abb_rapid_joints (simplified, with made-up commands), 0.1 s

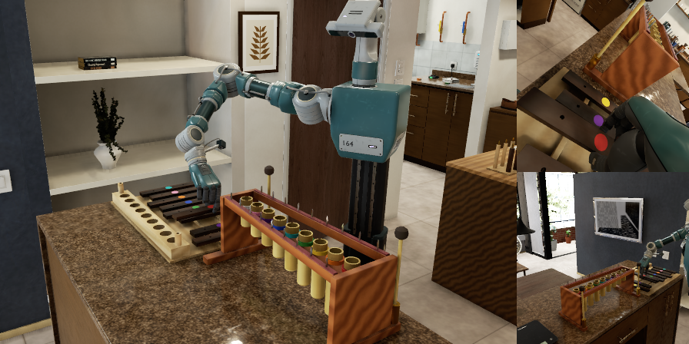R joints 49 105 -76 113 129 -46 -76, 334 -374 70, 0 0 -100, 48 88 0, 15, tips 15 26 124, 16 67 125, 6 44 64, -10 41 57, -22 41 52. Torso joints 875. Base. Camera 1519 431 663, -83 -45 -32, -48 88 1
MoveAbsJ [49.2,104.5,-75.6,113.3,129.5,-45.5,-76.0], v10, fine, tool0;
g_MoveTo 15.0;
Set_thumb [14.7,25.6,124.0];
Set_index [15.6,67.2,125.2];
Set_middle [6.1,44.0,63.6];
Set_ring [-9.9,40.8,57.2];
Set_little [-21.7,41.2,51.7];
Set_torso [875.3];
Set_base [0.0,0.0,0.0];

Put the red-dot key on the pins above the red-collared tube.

MoveAbsJ [50.0,105.0,-72.0,114.6,128.3,-48.2,-71.8], v150, fine, tool0;
g_MoveTo 0.6;
Set_thumb [15.9,41.3,120.1];
Set_index [17.1,52.0,120.5];
Set_middle [6.1,44.2,63.2];
Set_ring [-10.0,41.0,56.9];
Set_little [-21.7,42.2,50.7];
